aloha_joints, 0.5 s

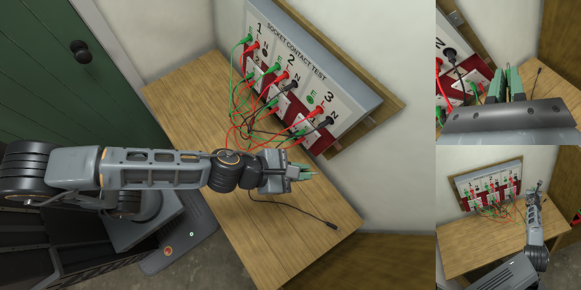R joints 31 -6 117 -124 1 -52, 492 -262 1043, 80 -49 -35, -55 -84 -6, 12. Torso joints 315. Base. Camera 294 -270 1541, 15 33 -93, 82 -56 -7
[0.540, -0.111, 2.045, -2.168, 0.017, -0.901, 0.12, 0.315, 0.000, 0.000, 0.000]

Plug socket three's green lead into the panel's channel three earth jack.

[0.388, -0.073, 1.787, -2.495, -0.397, -0.712, 0.00, 0.315, 0.000, 0.000, 0.000]
